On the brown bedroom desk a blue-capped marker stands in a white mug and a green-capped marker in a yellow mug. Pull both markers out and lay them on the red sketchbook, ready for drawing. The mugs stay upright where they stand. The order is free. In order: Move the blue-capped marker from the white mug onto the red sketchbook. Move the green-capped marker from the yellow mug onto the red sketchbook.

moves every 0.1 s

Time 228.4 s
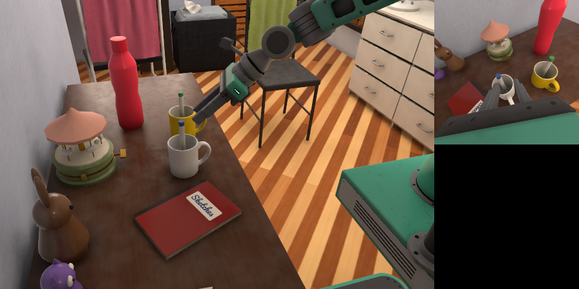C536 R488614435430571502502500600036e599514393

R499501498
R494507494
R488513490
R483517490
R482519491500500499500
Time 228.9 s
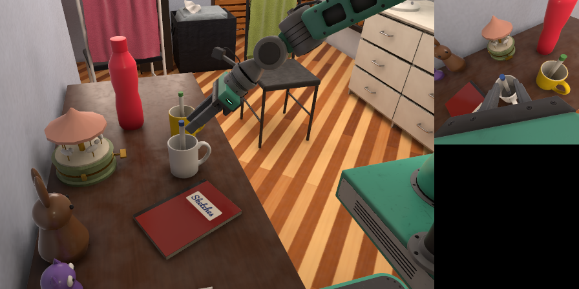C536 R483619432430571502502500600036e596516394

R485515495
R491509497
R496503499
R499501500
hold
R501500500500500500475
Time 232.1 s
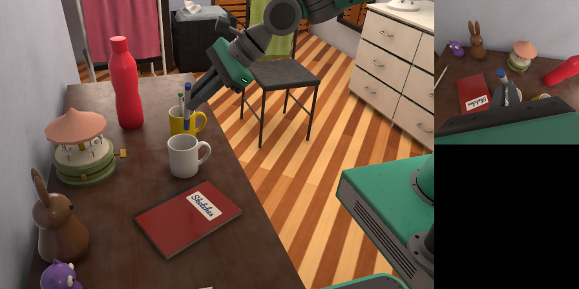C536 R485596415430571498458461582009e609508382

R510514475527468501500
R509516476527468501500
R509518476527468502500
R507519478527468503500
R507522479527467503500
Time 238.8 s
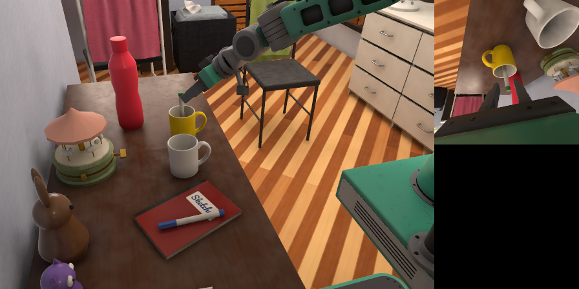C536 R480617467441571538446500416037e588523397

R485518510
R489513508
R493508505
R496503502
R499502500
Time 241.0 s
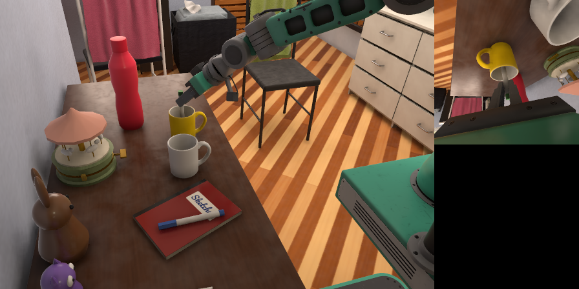C536 R475622471441571538446500416013e583528400

R500464500
R500453499
R501447495499501500500
R503449487498502501500
R506457473491506505500
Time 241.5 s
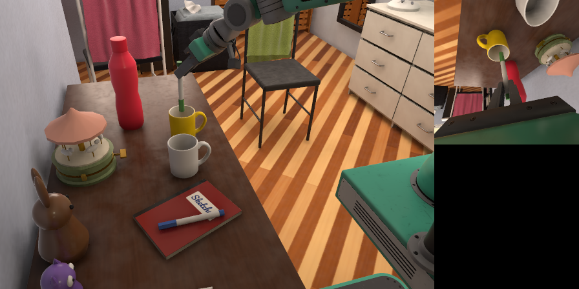C536 R476597467440571538444497417013e590519395

R509469459483512510500
R511483450475517513500
R512496446470520514500
R512506445466522514500
R512512446465523513500
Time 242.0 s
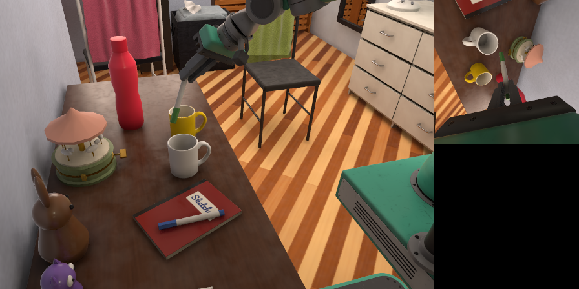C536 R482592441434571525427449454013e604512385

R511519447464523511500
R511523448464522510500
R510527452464522508500
R510530455463523506500
R509534458463523503500
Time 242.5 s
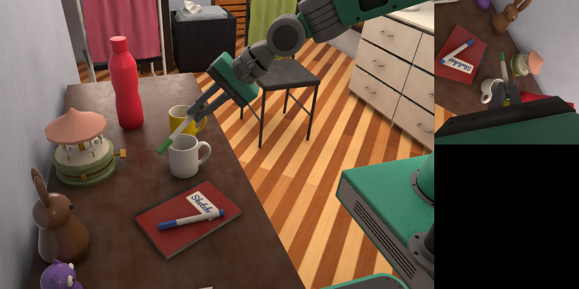C536 R488605416430572507432431526013e610511380

R509538461464522502500
R508541466464522500500
R508545470464523498500
R506547475464523496500
R505549480465522495500
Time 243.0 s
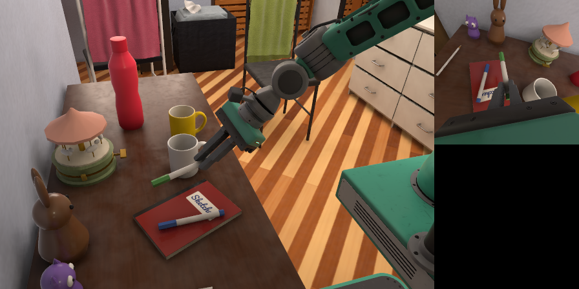C536 R491628399432572489454470584013e603515384

R503544487470520495500
R502538493477516495500
R501527497486510497500
R501517499493504499500
R501508500
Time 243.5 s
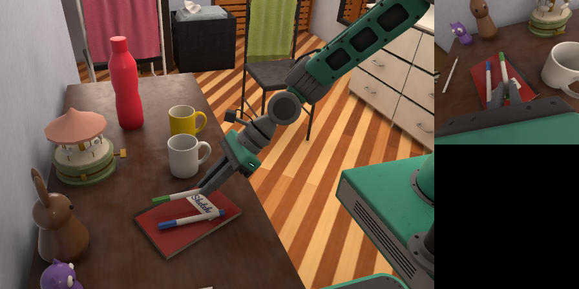C536 R492643397433572480472500596013e591522391

R500502500500500500500
hold
hold
R500505500
R500510500
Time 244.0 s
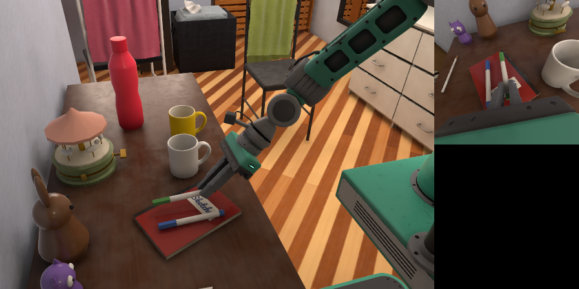C536 R492645397433572480471500596013e591523392

R500512500
R500510500
R500507500
R500505500500500500524
hold
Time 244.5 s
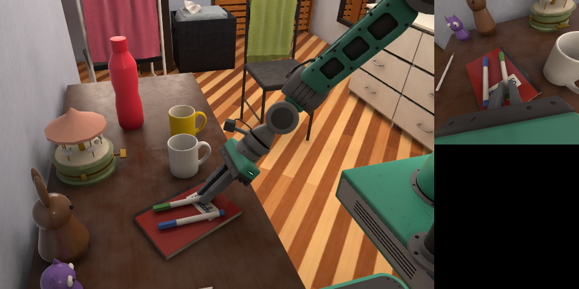C536 R492649397433572480471500596013e588526393

hold
hold
hold
hold
hold
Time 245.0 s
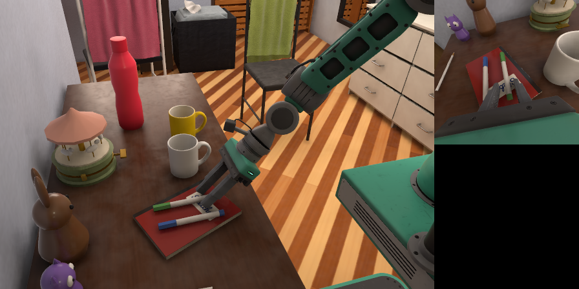C536 R492649397433572480471500596037e588526393

hold
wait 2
R501491500500500500513
R502480500e514491493
R504465499e524483487
R508455497e532479483
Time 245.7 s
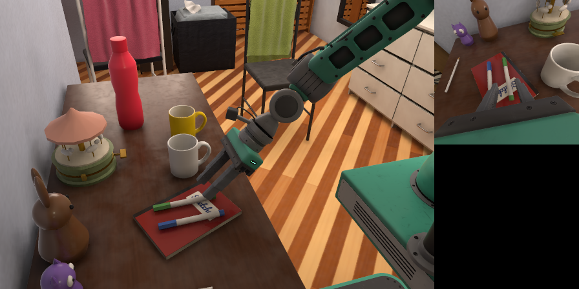C536 R493638396433572481472500596047e593522390

R511451495
R514457494
R512469495
R509480497
R505491499
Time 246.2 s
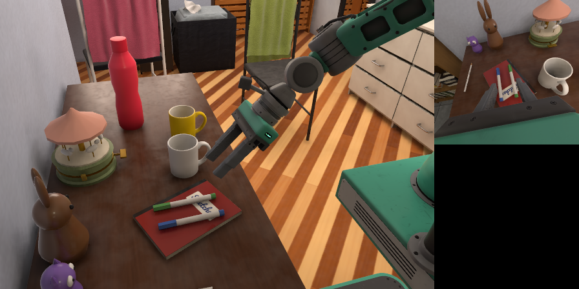C536 R499622394433572481472500596050e608513382

hold
R500500500
hold
hold
hold
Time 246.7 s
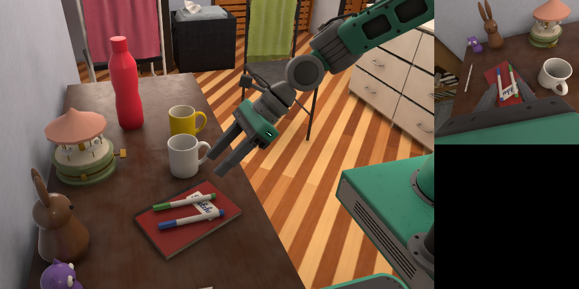C536 R499621394433572480471500596050e609513382

hold
hold
hold
hold
hold
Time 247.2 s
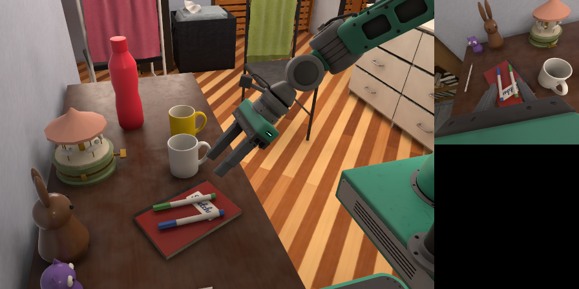C536 R499621394433572480471500596050e609513382

done
